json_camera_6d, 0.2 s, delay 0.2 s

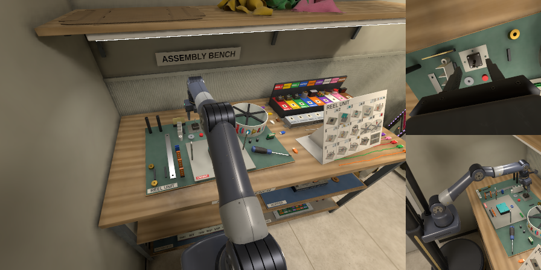R -46 -105 947, -5 59 81, 96 -19 20, 58. Base. Camera 688, 0 -72 -70
{"arm": {"position": [-0.046, -0.105, 0.947], "rotation": [-0.268, -0.787, 0.555, 0.962, -0.188, 0.198], "gripper": 0.058}, "base": [0.000, 0.000, 0.000]}

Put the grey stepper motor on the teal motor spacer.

{"arm": {"position": [-0.044, -0.071, 0.980], "rotation": [-0.268, -0.787, 0.555, 0.962, -0.188, 0.198], "gripper": 0.058}, "base": [0.000, 0.000, 0.000]}
